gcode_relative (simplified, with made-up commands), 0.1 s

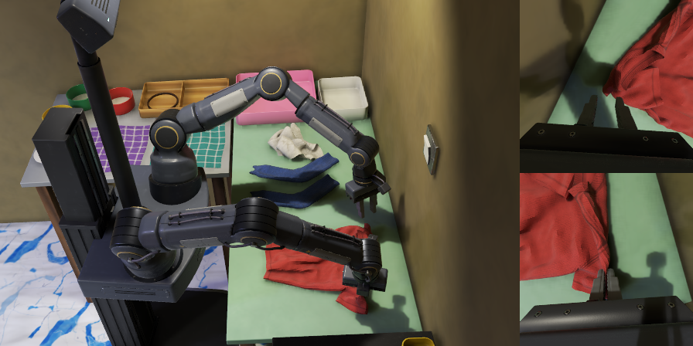R 632 -141 37, 3 24 -97, 99 -13 0, 3. L 646 112 87, 11 -7 -99, -85 -52 -5, 30. Base. Camera 527 -1093 1368, -12 72 -68, 99 11 -6

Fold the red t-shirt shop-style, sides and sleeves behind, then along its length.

T1 G91 G1 X0.0 Y0.0 Z0.0 A0.0 B0.0 C0.0 S0.0
T2 G91 G1 X-1.2 Y-1.9 Z1.5 A-0.3 B0.2 C3.9 S34.1
